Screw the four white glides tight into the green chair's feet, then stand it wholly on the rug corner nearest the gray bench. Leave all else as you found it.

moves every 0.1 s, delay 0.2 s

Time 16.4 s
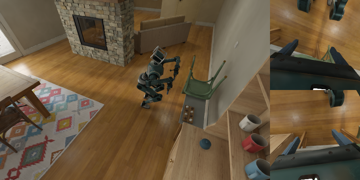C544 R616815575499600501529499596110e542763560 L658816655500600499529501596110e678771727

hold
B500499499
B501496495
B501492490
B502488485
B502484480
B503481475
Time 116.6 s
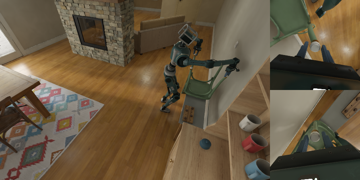C544 R787741567500600500422500437046e712692559 L738740708500600500432500574046e722696781

R500500500499440500500 L500500500500440500500
R500500500499441500500 L500500500501441500500e498494501
R500500500500441500500 L500500500501441500500
R500500499500440500500e500499500 L500500500500440499500
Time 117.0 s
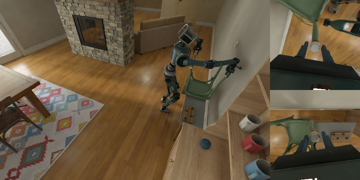C544 R787741567500600500500500400046e712693558 L738740708500600500400500494046e721694781

R500500500500441500500 L500500500500441500500
R500500501500441500500 L500500500500441500500
R500501500499440500500 L500500500500440500500
R500500499499439500500 L500500500501439500500e498494500
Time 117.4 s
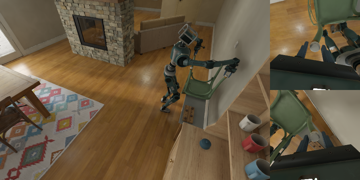C544 R786741568500600500577500437046e712694558 L738740708500600500441500419046e721693781

R500499500500440500500 L500500500501439500500
R500500500500440500500 L500500500500440500500
R500500500499440500500 L500500500500440500500
R500500500499440500500 L500500500500440500500e498494499
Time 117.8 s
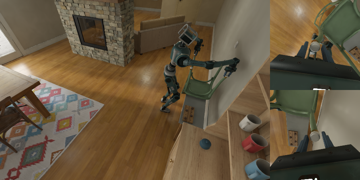C544 R787741567500600500598500520046e712695558 L738740708500600500527500404046e720691781

R500500500500444500475 L500500500500444500475
R500501500500465500500 L500500500500465500500
R500500500500487500500 L500500500500487500500
hold
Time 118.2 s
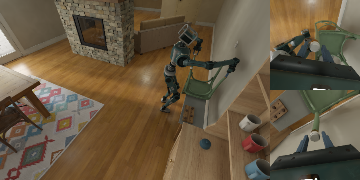C544 R786741567500600501552499586041e712696558 L738740708500600500589500454040e719690781

hold
hold
L500500500500500500500
hold
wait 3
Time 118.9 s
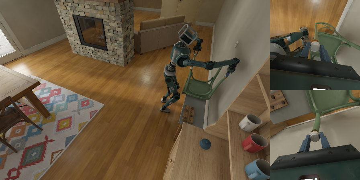C544 R787741567500600501548499588033e712696558 L738740708500600500591500458033e719690781

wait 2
R500499500500524501500 L500500500500524500500
R500499500500548501500 L500500500500549500500
R500499500500558500500e500495501 L500500500500558500500e501501500
R500499500500559500500 L500500500500559500500
R500499500501559500500 L500500500500559500500
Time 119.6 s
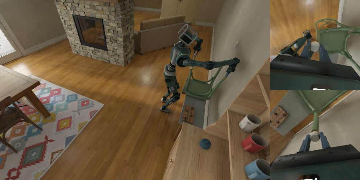C544 R787741567500600500587500549033e712695558 L738740708500600500554500416033e720691781

R500499500501559500500 L500500500500559500500
R500499500501559500500 L500500500500559500500e501502500
R500499500501560500500 L500500500499560500500
R500499500501560500500 L500500500499560500500
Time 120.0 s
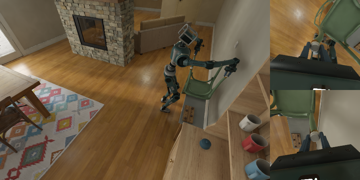C544 R786741567500600500593500464033e712694558 L738740708500600500470500405033e721692781

R501499500500559500500 L500500500500559500500
R501499500501558500500e500495501 L500500500500558500500e500501499
R501499500501560499500 L500500500500559501500
R501499500501560500500 L500500500500560501500
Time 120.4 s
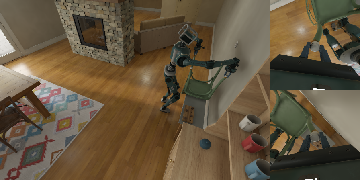C544 R786741567500600500532500405033e712693558 L738740708500600500407501463033e721694781

R501499500501559500500 L500500500500560501500
R501499500501559499500 L500500500500559501500e501502500
R501499500501559499500 L500500500500559501500
R501499500501559499500 L500500500500558501500
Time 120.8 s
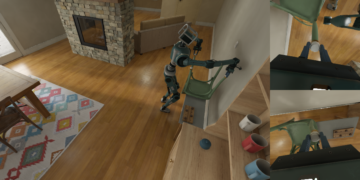C544 R786741568499600500446500416033e712692559 L738741708501600500413500549033e722695781

R501499500501559499500 L500500500500558501500
R501499499501559499500 L500500500500559501500e501501499
R501499499501559499500e498494501 L500500500500559501500
R501499499500560499500 L500500500500560500500
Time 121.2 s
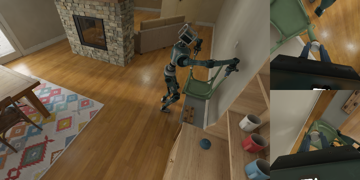C544 R786742568499600500401499487033e712691559 L738741708500600500481500598033e722697781

R501499499500560499500 L500500500500560500500
R501499500500561499500 L500500500500561500500e502502498
R501499500501559499500 L500500499500559500500
R501499500501542500500 L500500500500542500500
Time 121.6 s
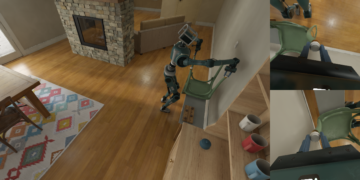C544 R786741567500600500433500575034e712689560 L738741708500600500570500571034e723698781

R501499500500525500500 L500500500500525500500
L500500500500512500500
R500500500500504499500
hold
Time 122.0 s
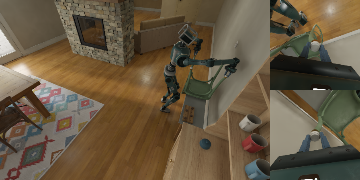C544 R787741568500600500459500591033e712689560 L738741708500600500589500546033e723699781

R500500499500502500500
hold
hold
R500500500500501500517 L500500500500501500517
hold
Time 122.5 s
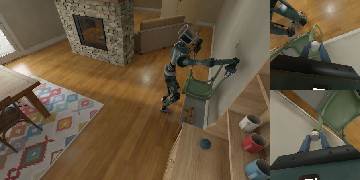C544 R787741568500600500459500591033e712689560 L738741708500600500589500546033e723699780

R500500500
L500500500500501500500
R500499500500501500536 L500499500500501500536
R500494500 L500492500
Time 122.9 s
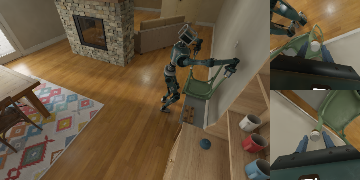C544 R787741567500600500460500592050e712689560 L738741708500600500589500545050e723699780

R500487500500499500500 L501484499499498499500
R500480501502495499500 L505481495496491497500
R500476502504489497500 L510485489493483495500e499492498
R501481501508478492500 L521506477492476493500e508496493
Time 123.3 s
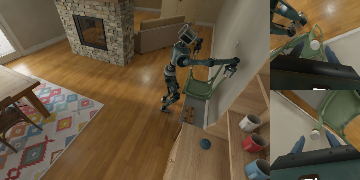C544 R787736567501600502458499591085e711687560 L739735707502600498587499550085e723697780

R501488501512468488500 L532528467491471492500e518502486
R501495499513464484500 L536541463490470493500
R500495499512463481500 L536544464489469495500
R499494498510464479500 L534545467486464499500
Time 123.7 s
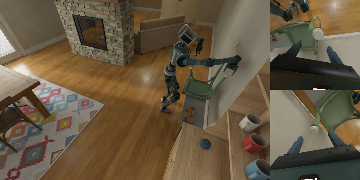C544 R787730568511598517429496570086e705688553 L749741697513599489565499576086e729698775

R499493498509465477500 L534546470483459503500
R498493498507466474500 L532545474481454508500
R497492497505469472500 L529542478480452512500e510523490
R496491496504471469500 L526539482480451515500
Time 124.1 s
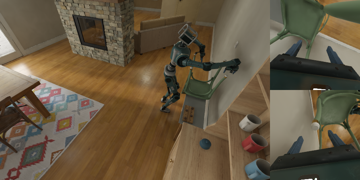C544 R787728567526587541405517526086e697695544 L763761683521596479514518597086e737707768

R496491497504473468500 L523536485480452518500
R495491497502475467500 L518534488479453521500
R494490497501477465500 L515533490479454524500
R493489496501480464500 L510531492479457527500
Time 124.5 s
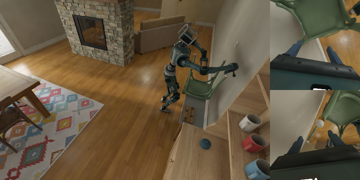C544 R785723566543565562424564486086e688704537 L775779675517592464435538565086e739717765

R493489496500482463500 L507530494479458530500e493522503
R493490497499486464500 L504528498479460532500e491522504
R493490497499488463500 L502527501479463533500e487524507
R492489496499490463500 L500528508478467534500e482527510
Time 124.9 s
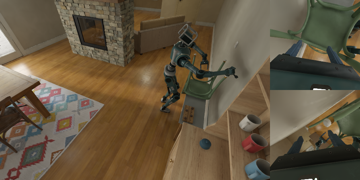C544 R782719564552542574467590472086e679712534 L778790672508584447402516510086e737727765

R492489496498492462500 L498529516477472533500
R491489496497495462500e487515498 L492528527476484525500
R491489496496497462500e489513499 L485524535475496514500
R490489496496499461500 L479516541473506501500
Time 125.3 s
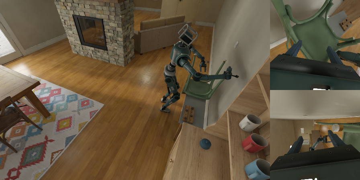C544 R779714563557513581523592469086e673720532 L777802677500565424412464469086e727740770

R490490496496501461500 L474508544473512490500
R489490496495504461500 L467505548475516483500
R489490496495506462500 L462503547478518481500
R489491496496508464500 L457504542481518482500
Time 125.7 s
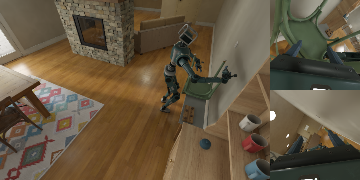C544 R774710561557484581569563464086e669727533 L768809696491532406409458495086e714751773

R490492495496509468500 L455504534484518484500
R491493496497508474500 L460503523487515487500
R493495498498507480500e497508502 L468502514490511490500
R496497499499504489500e498502500 L482501506494506495500
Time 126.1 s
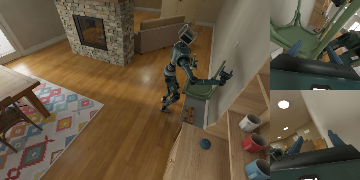C544 R770706559553461576585520451086e668734534 L750810713473511404405485526086e709755774

Re499501500 L494500502
hold
hold
hold
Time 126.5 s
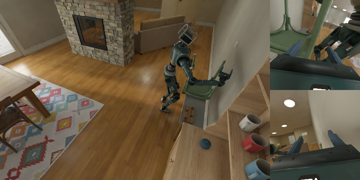C544 R768705558551455574584507447086e667735534 L744811716467506406406493533086e708756774

hold
R500501500
hold
hold
hold
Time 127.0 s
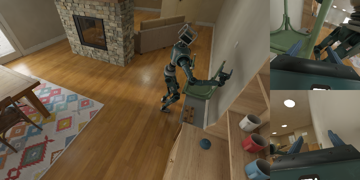C544 R768705558550455574584507447086e667735535 L744811716466506406406493533086e708756774

R500501500
R500503500 L500503500
R500507500e500507500 L500507500e502505500
R500510500e500512500 L500510500e501509501
R501514500e500515500 L500513500e500514501
R500516500e500516500 L500516500e500517500
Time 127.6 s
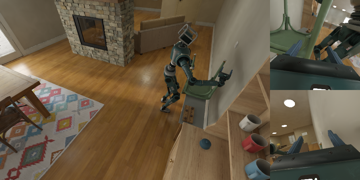C544 R768707558551455574584507447086e667738535 L744813716466506406406493533086e709758773

R500520501e500519500 L500520500e501520499
R500522500e500521500 L500522500e501521498
R500525500e500522501 L500525500e502523496
R500523500e500521500 L500523500e501522498
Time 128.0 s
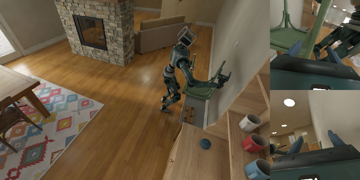C544 R768715558551455574584508447086e667745535 L744821716466506406406493533086e709766773

R500521500e500520500 L500521500e500521499
R500519500e500519500 L500520500e500520500
R500519500e500519500 L500520500e500520500
R500518500e500520500 L500519500e500519501
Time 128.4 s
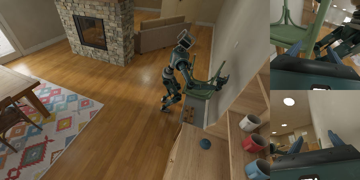C544 R768725558551455574584508447086e667754535 L743830716466506406406493533086e709775772

R500519500e500520500 L500519500e500520500
R500519501e500519500 L500519500e500519500
R500519500e500519500 L500519500e500519500
R500518500e500519500 L501518500e500519501
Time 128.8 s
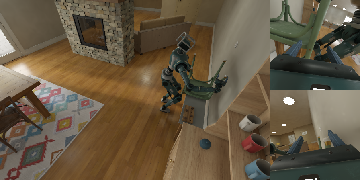C544 R768734558551455574584508447086e667763535 L743840716466506406406493533086e709784772

R500520500e500520500 L500520500e501520500
R500521500e500520500 L500520500e501520500
R500520500e500520500 L500519500e500520500
R500520500e500520500 L500520500e500520500
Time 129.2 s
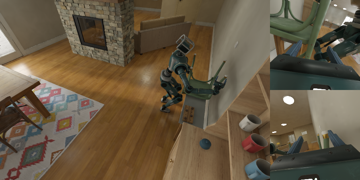C544 R768741558551455574584508447086e667771535 L743848716466506406406493533086e709792772

R500519500e500519500 L500520500e500520500
R500520500e500520500 L500520500e500520500
R500519500e500519500 L500519500e500520500
R500520500e500519500 L500519500e500520500
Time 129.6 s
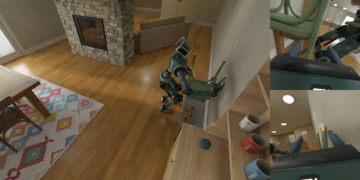C544 R768750558551455574584508447086e667780535 L744856716466506406406493533086e709801772

R500518500e500519500 L500518500e500519501
R500518500e500519500 L500518500e500519501
R500518500e500519500 L500519500e500519501
R500521500e500520500 L500521500e501521499
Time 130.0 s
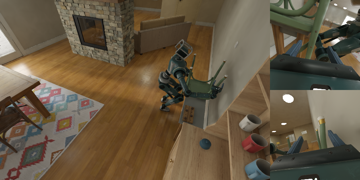C544 R768759558550455574584508447086e667788535 L744865716466506406406493533086e709809772

R500521500e500520500 L500521500e501520499
R500520500e500520500 L500520500e501520500
R500518500e500520500 L500519500e500519501
R500519500e500520500 L500520500e500520500
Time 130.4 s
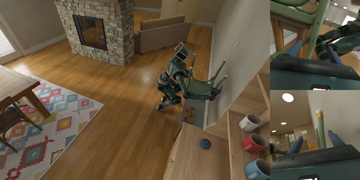C544 R768768558551455574584508447086e667797535 L744874716466506406406493533086e709818772

R500520500e500520500 L500519500e500520500
R500520500e500519500 L500519500e500520500
R500519500e500519500 L500519500e500519501
R500520500e500520500 L500520500e500520500
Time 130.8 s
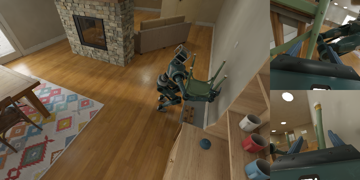C544 R768775558551455574584508447086e667805535 L744881716466506406406493533086e709826772

R500520500e500520500 L500520500e500520500
R500520500e500520500 L500520500e500520500
R500519500e500520500 L500520500e500520500
R500520500e500520500 L500520500e500520500
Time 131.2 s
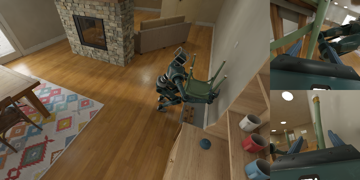C544 R768784558551455574584508447086e667814535 L744890716466506406406493533086e709835772

R500520500e500520500 L500520499e500520500
R500519500e500520500 L500519500e500520501
R500519500e500520500 L500519500e500519502
R500517500e500519499 L500517500e499518503
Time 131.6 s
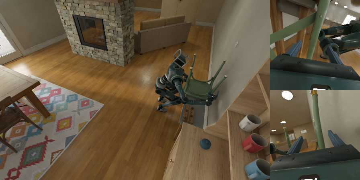C544 R768793558551455574584508447086e667823535 L744899716466506406406493533086e709844772

R500514500e500517499 L500514500e499516504
R500510500e500512500 L500510500e499511502
R500507500e500507500 L500507500e500507500
R500504500 Le500504499
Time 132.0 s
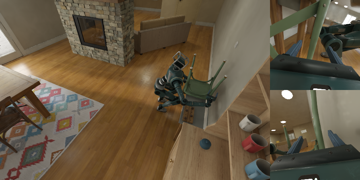C544 R768799558550455574584508447086e667830535 L744905716466506406406493533086e709850774

hold
hold
hold
R506499506498500496507 L498503496502503505524
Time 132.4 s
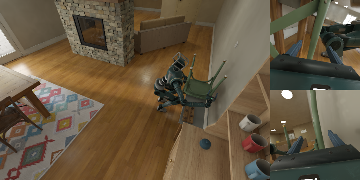C544 R768800558550455574584507447086e667830535 L744906716466506406406493533086e709851773

R512497513496501491500 L495505491504505512500
R518495520494501487500 L493507484506507519500
R522493524493501484500 L491509480507509523500
R525492529492501481500 L490509477508511526500
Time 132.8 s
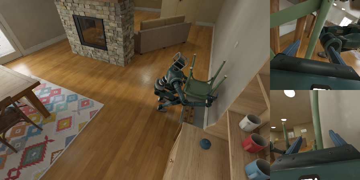C544 R774799565544453576584491446093e674833537 L741909711457504410413471540110e711853770

R525491531492501479500 L488508475509512527500
R520488530493501479500 L485504475510512524500
R514487528494500481500 L484501476509512520500
R508488521496500485500 L487499482507509515500
